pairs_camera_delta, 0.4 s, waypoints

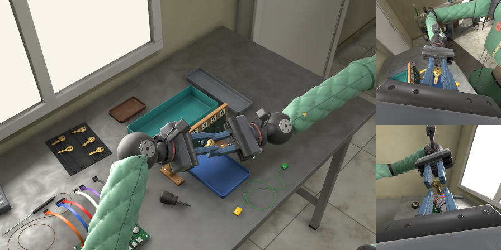R 54 56 1118, -90 22 -38, -36 -87 33, 26. L 56 43 1086, 79 -8 61, 30 92 -27, 21. Base. Camera 1093, -1 -70 -71

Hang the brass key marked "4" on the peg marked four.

R: position x=-4 y=+1 z=-3 rotation rx=+0.0 ry=+0.7 rz=+0.1 | L: position x=+0 y=+0 z=+0 grip=-21 | base forward=+0 left=+0 turn_left=+0.0
